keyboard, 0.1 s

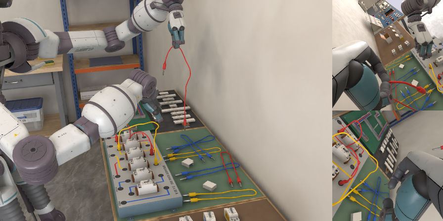R -47 592 1354, 43 89 15, -19 -7 98, 12, tips 24 35 133, 26 81 135, 9 55 93. L 35 361 1596, 1 100 -4, -25 4 97, 0, tips 24 -49 132, 29 -62 134, 9 -56 79. Base. Camera 843, -1 38 92, 100 4 0

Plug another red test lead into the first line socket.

L> a1 f3 s9
